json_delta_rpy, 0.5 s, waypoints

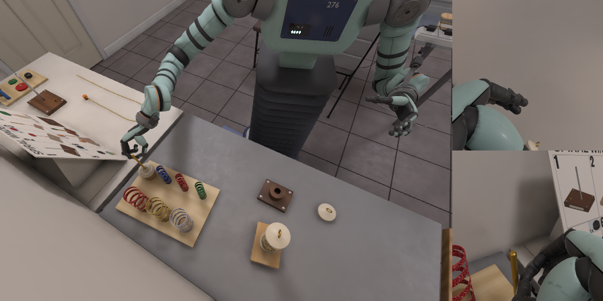R 529 -491 132, 63 17 -76, 27 -96 0, 0, tips 15 33 90, 16 43 91, 6 37 58. L 412 152 310, 39 -91 14, -92 -39 -1, 81, tips 13 10 103, 18 -89 104, 3 -89 105. Camera 784 -149 681, -51 -11 -85, -16 99 -3

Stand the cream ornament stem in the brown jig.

{"right": {"position": {"x": 0.5, "y": -0.4, "z": -1.4}, "grip": 0.09, "thumb": {"thumb_x": 0.0, "thumb_y": -8.2, "thumb_z": 0.5}, "index": {"index_x": -1.1, "index_y": 10.6, "index_z": 0.3}, "middle": {"middle_x": 0.0, "middle_y": -0.6, "middle_z": 3.4}}, "left": {"position": {"x": 0.1, "y": -0.1, "z": 0.0}, "rotation": {"roll": 0.1, "pitch": 0.1, "yaw": 0.0}}}
